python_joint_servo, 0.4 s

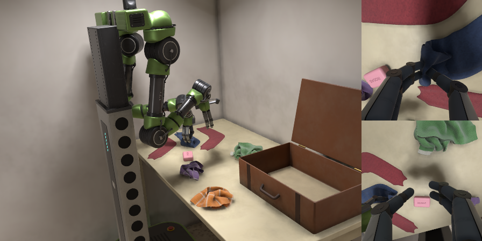R joints -15 -21 142 31 -88 127, 347 -97 191, 17 1 -98, -30 -95 -6, 30, tips 0 -24 145, 12 23 146, -12 23 146. L joints -33 -20 120 -27 -89 -112, 310 99 47, -16 -11 -98, 79 58 -19, 2, tips 0 16 144, 12 -4 147, -12 -4 147. Torso joints 662. Base. Camera -497 -1692 815, 38 87 -31, 90 -42 -9
right.servo_j([-0.259, -0.362, 2.484, 0.541, -1.544, 2.224])
right.gripper.move(0.030)
right.move_thumb(0.000, -0.024, 0.145)
right.move_index(0.012, 0.023, 0.146)
right.move_middle(-0.012, 0.023, 0.146)
left.servo_j([-0.584, -0.351, 2.094, -0.470, -1.556, -1.963])
left.gripper.move(0.002)
left.move_thumb(0.000, 0.016, 0.144)
left.move_index(0.012, -0.004, 0.147)
left.move_middle(-0.012, -0.004, 0.147)
torso.move(0.662)
base.move(0.000, 0.000, 0.000)

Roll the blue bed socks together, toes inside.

right.move_thumb(0.000, -0.025, 0.146)
left.servo_j([-0.373, -0.276, 2.023, -0.274, -1.569, -2.159])
left.gripper.move(0.000)
left.move_thumb(0.000, 0.004, 0.140)
left.move_index(0.012, 0.007, 0.141)
left.move_middle(-0.012, 0.006, 0.142)
